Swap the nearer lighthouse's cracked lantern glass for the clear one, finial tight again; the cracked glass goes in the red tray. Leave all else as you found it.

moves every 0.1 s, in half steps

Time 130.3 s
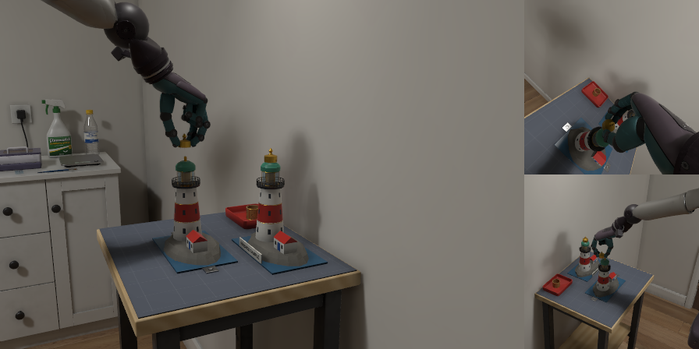C513 R462535475499600498574502567017t516532623i524564625m506565625r490543556l478542551e373440424

R504498484504378500500
R504498486506372502500
R504498486504368502500
R504502486504368502500
R502504486502370502500
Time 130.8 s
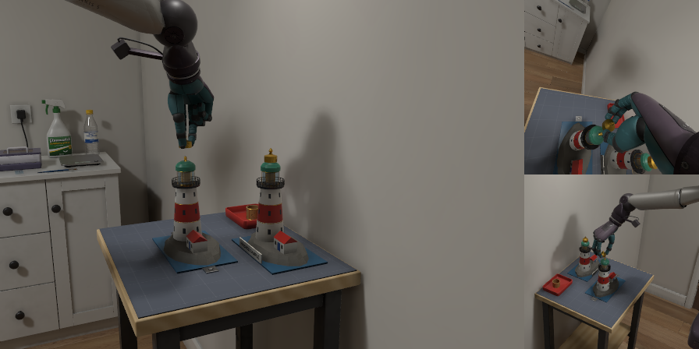C513 R463534472501600499497501600017t516532623i524564625m506565625r490543556l478542551e392453410

R500504488502376502500
R500504490500384504500
R500504490500396504500
R498506492498408504500
R498504492498424502500
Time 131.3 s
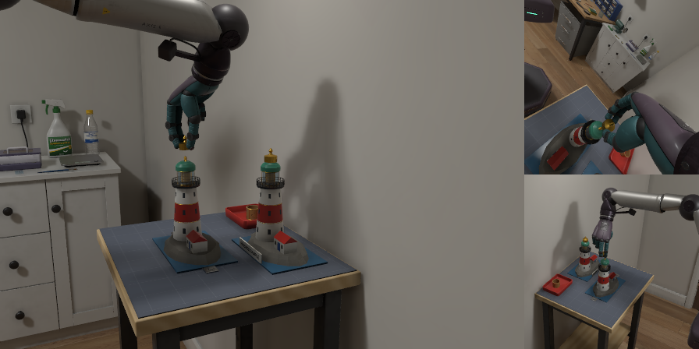C513 R464535470501600501428500569017t516532623i524564625m506565625r490543556l478542550e408470415

R496504494498436502500
R498502496498450502500
R498502498498464502500
R498500498500476502500
hold
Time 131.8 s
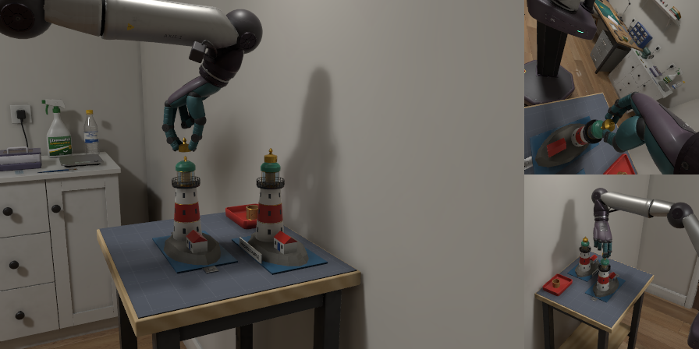C513 R464536470500600500409500541017t516532623i524564625m506565625r490543556l478542551e412478423

Rt502510497i499493498
hold
hold
R498508498
R500518498
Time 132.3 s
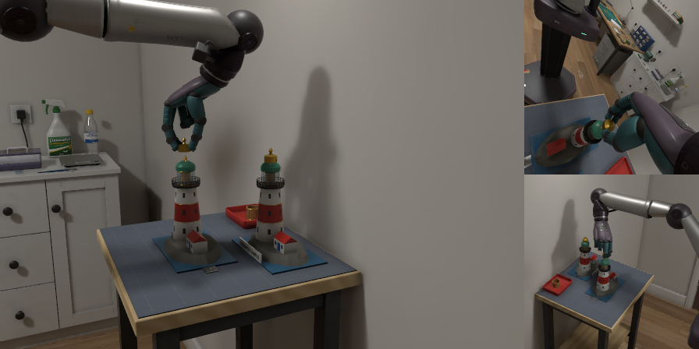C513 R464536470499600500408499539017t517532623i524564625m506564625r490543556l478542551e413479424

R500522498
R500520498
R498516498
R498514498500500498500
hold
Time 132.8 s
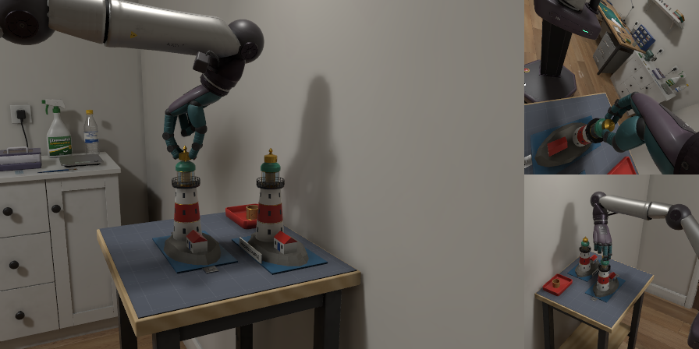C513 R464540470499600500408499539017t517532623i524564625m506564624r490543556l478542551e413480423

hold
hold
hold
R498504500500536500500
R498504500500572500500
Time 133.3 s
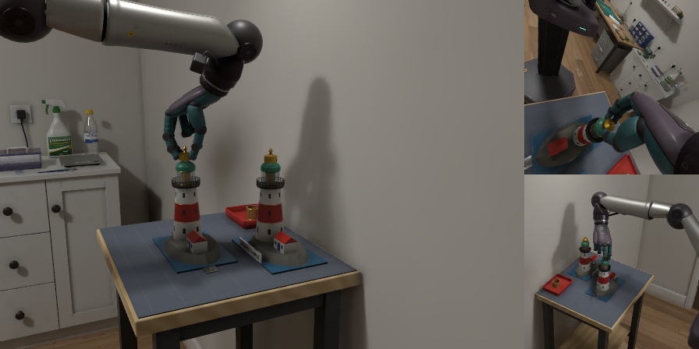C513 R464540470500600500411500546017t517532623i524564625m506564624r490543556l478542551e413479423

R498502498500610500500
R498502500500630500500
R498502500500644500500e415392438
R498502500502650500500
R498502500502652500500t500511497m500498500
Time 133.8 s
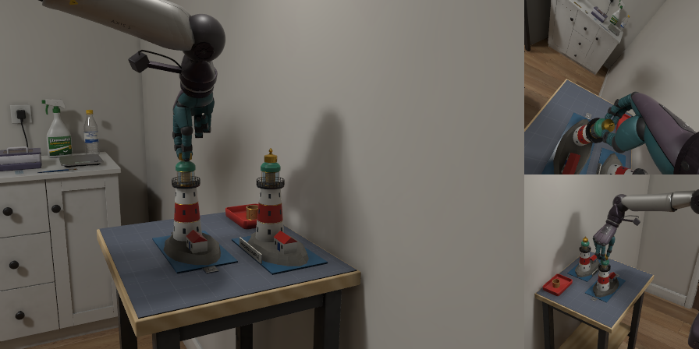C513 R464540470500600499480501598017t517531624i524563625m506563624r490543556l478542550e400461409

R498502500502652500500
R498502500502652498500
R498502500500648498500i499496499
R500502498500634496500
R500502498502616496500
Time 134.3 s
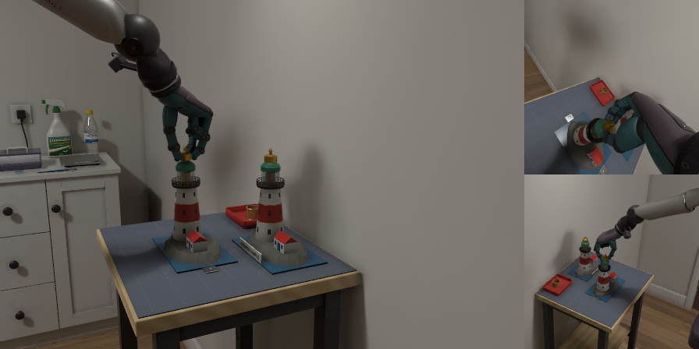C513 R464540470499600499571502571017t516530624i524562625m506563624r490543556l478542550e379443418

R500500498502602496500
R500500500502594498500e438488613
R500500500500590498500e446500613
R502500500500590498500
R502500500500594498500t502513496
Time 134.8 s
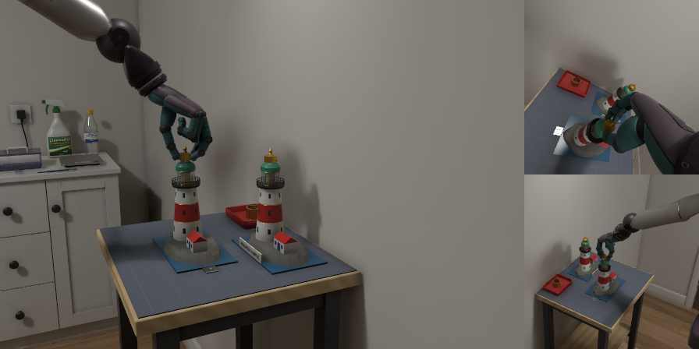C513 R464540470498600500599501515017t515531624i524563625m506563625r490543556l478542550e367441439

R502500498498606498500e455540645
R502498498498618498500t503512497
R502498498498632496500
R502498498496642496500
R502498498496648498500
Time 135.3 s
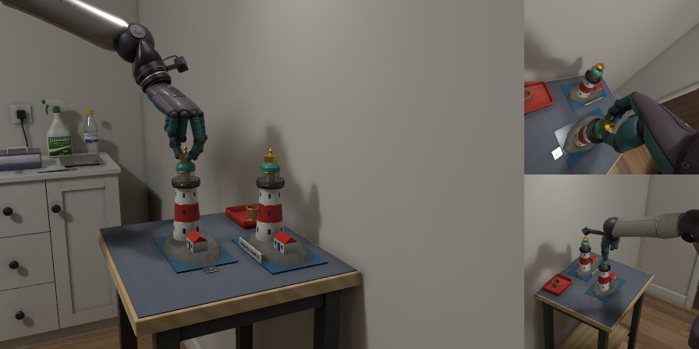C513 R464540470499600501577501436018t516530624i524562625m506563625r490543556l478542550e361451466

R502498498498650498500
R502498498498650498500
R500498498498648500500
R500498498498628500500t504514496i499497499
R498498496498602502500t503510497m500498499
